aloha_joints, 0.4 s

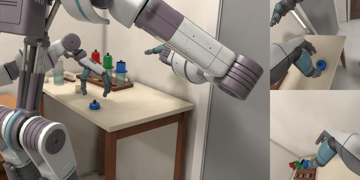R joints 46 52 -59 117 -9 -26 148, 675 -59 259, 33 91 -25, 94 -35 0, 50, tips 21 10 153, 21 106 155, 9 54 93. L joints 9 30 -16 131 46 -80 -24, 423 116 81, -1 0 -100, -50 87 1, 73, tips 21 -11 153, 33 -105 154, 9 -105 154. Torso joints 542. Base. Camera -803 -813 581, 82 48 -30, 51 -86 4
[0.149, 0.531, -0.285, 2.280, 0.803, -1.398, -0.417, 0.62, 0.021, -0.011, 0.153, 0.033, -0.105, 0.154, 0.009, -0.105, 0.154, 0.809, 0.915, -1.022, 2.044, -0.159, -0.452, 2.577, 0.42, 0.021, 0.010, 0.153, 0.021, 0.106, 0.155, 0.009, 0.054, 0.093, 0.542, 0.000, 0.000, 0.000]

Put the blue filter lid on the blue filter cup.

[0.130, 0.528, -0.298, 2.241, 0.789, -1.351, -0.447, 0.52, 0.021, -0.017, 0.153, 0.033, -0.100, 0.154, 0.009, -0.100, 0.154, 0.809, 0.915, -1.021, 2.044, -0.160, -0.452, 2.578, 0.42, 0.021, 0.010, 0.153, 0.021, 0.106, 0.155, 0.009, 0.054, 0.093, 0.542, 0.000, 0.000, 0.000]
